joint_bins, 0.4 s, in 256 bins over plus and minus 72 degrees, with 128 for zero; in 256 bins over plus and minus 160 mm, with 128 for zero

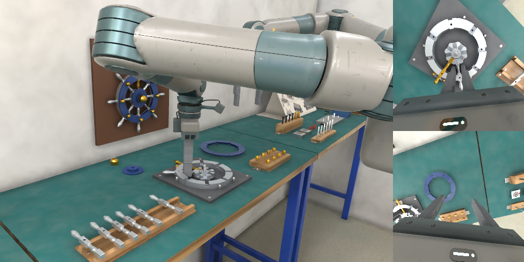R joints 111 35 -108 101 -74 82 -96, 608 -176 958, 0 0 -100, -36 -93 0, 87. L joints 99 41 -114 114 89 -71 -61, 546 203 807, 0 0 -100, -74 68 0, 17. Torso joints 619. Base. Camera -37 809 1186, 65 -71 -29, -73 -68 4

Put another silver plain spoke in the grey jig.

128 128 128 128 128 128 128 173 132 131 130 131 131 125 123 48 128 128 128 128
